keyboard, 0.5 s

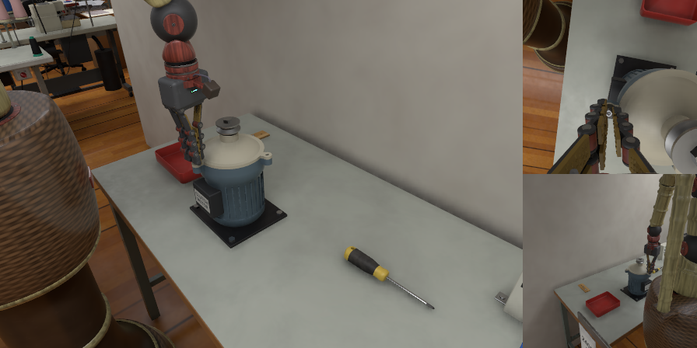R -165 402 700, -1 100 0, 62 0 78, 7. Base. Camera 623, -3 55 83, 100 5 0

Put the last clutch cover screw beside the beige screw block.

> a1 r3 q19 x1
